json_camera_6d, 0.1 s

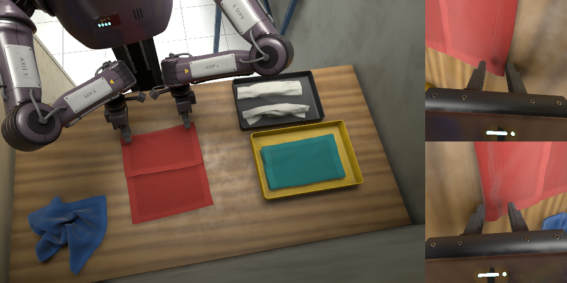R -300 -24 1025, 9 73 68, 23 65 -72, 39. L -95 -73 1049, 9 73 68, -24 -65 72, 34. Base. Camera 1012, 3 -33 -94
{"right": {"position": [-0.300, -0.024, 1.025], "rotation": [0.968, -0.225, 0.112, 0.234, 0.649, -0.723], "gripper": 0.039}, "left": {"position": [-0.095, -0.073, 1.049], "rotation": [-0.968, 0.225, -0.114, -0.236, -0.648, 0.724], "gripper": 0.034}, "base": [0.000, 0.000, 0.000]}

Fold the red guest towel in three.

{"right": {"position": [-0.301, -0.033, 1.011], "rotation": [0.968, -0.226, 0.112, 0.240, 0.688, -0.685], "gripper": 0.039}, "left": {"position": [-0.095, -0.081, 1.035], "rotation": [-0.966, 0.232, -0.116, -0.247, -0.686, 0.684], "gripper": 0.038}, "base": [0.000, 0.000, 0.000]}
